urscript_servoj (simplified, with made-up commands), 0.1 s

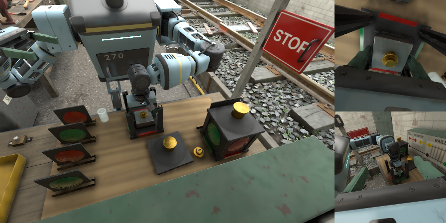R joints 32 51 44 141 -54 72 -16, 312 -256 352, 37 92 -15, 93 -37 5, 110. L joints 113 17 -92 104 -95 88 85, 435 12 59, 0 0 -100, -4 -100 0, 87. Torso joints 396. Base. Camera 883 -55 578, -63 25 -73, 34 94 3
right: servoj([0.5662, 0.8856, 0.7742, 2.4695, -0.9339, 1.2531, -0.2851])
right: rq_move(0)
left: servoj([1.9758, 0.2899, -1.6023, 1.8171, -1.6588, 1.5327, 1.4857])
left: rq_move(53)
set_torso([0.396])
set_base([0.000, 0.000, 0.0000])

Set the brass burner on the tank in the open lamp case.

right: servoj([0.5661, 0.8853, 0.7751, 2.4697, -0.9335, 1.2535, -0.2849])
left: servoj([1.9907, 0.2907, -1.5888, 1.8207, -1.6404, 1.5462, 1.4872])
set_base([0.000, 0.000, 0.0003])
